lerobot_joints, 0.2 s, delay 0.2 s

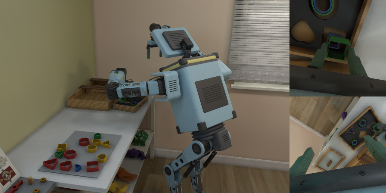R joints 146 3 -71 73 -67 116 -100, 432 20 411, 0 0 -100, 0 100 0, 110. L joints 102 45 -70 96 80 -100 79, 537 259 88, -1 0 -100, -51 86 1, 42. Torso joints 398. Base. Camera -1164 1330 841, 75 -57 -35, -60 -80 1
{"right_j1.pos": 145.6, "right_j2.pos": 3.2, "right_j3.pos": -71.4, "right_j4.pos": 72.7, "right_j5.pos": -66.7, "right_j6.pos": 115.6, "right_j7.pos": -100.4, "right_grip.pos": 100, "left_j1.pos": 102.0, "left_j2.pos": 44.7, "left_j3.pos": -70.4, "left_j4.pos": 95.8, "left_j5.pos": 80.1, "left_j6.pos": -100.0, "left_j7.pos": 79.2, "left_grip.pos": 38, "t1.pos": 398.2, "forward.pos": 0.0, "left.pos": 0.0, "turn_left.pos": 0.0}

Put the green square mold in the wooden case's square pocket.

{"right_j1.pos": 145.6, "right_j2.pos": 3.2, "right_j3.pos": -71.3, "right_j4.pos": 72.8, "right_j5.pos": -66.6, "right_j6.pos": 115.6, "right_j7.pos": -100.4, "right_grip.pos": 100, "left_j1.pos": 101.4, "left_j2.pos": 43.1, "left_j3.pos": -70.9, "left_j4.pos": 93.9, "left_j5.pos": 79.0, "left_j6.pos": -98.7, "left_j7.pos": 78.5, "left_grip.pos": 34, "t1.pos": 398.2, "forward.pos": 0.1, "left.pos": -0.1, "turn_left.pos": 0.0}
